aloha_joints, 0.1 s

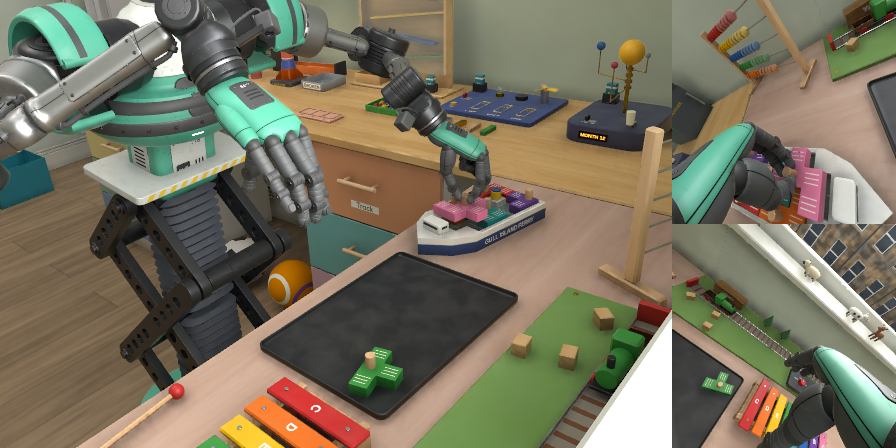R joints 79 55 -50 114 -120 93 -133, 525 -208 290, 0 0 -100, 100 0 0, 96, tips 15 -12 123, 21 106 124, 4 106 125, -13 107 122, -28 104 102. L joints 38 65 -45 126 29 -84 76, 472 275 87, 3 2 -100, -90 -42 -3, 6, tips 15 -35 123, 24 -57 125, 6 -55 125, -10 -43 56, -22 -42 51. Torso joints 243. Base. Camera 1032 -653 591, -62 64 -46, 75 66 -8
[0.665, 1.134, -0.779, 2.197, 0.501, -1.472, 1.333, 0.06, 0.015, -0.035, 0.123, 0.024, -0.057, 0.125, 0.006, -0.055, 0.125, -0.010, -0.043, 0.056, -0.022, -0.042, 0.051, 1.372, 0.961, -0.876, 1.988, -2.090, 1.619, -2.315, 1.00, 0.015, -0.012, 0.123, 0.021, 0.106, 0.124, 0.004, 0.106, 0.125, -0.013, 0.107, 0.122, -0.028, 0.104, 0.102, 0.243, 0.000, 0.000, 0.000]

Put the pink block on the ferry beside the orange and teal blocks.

[0.652, 1.133, -0.784, 2.190, 0.487, -1.457, 1.338, 0.00, 0.016, -0.045, 0.120, 0.023, -0.051, 0.123, 0.006, -0.052, 0.124, -0.010, -0.043, 0.056, -0.021, -0.042, 0.050, 1.372, 0.961, -0.875, 1.989, -2.090, 1.619, -2.315, 1.00, 0.015, -0.012, 0.123, 0.021, 0.106, 0.124, 0.004, 0.106, 0.125, -0.013, 0.107, 0.122, -0.028, 0.104, 0.102, 0.243, 0.000, 0.000, 0.000]
